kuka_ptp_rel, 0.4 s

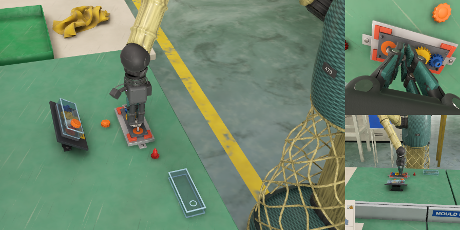R joints 125 23 26 100 -54 -44 47, 763 -199 54, 0 -1 -100, -8 -100 1, 7. Torso joints 667. Base. Camera 1098 850 961, -32 -71 -63, -93 37 4

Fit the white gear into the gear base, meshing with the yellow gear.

PTP_REL {A1 -0.47, A2 -0.02, A3 0.04, A4 -0.19, A5 -0.28, A6 0.20, A7 0.14}
GRIP(0.2)
SET_torso({t1 -0.8})
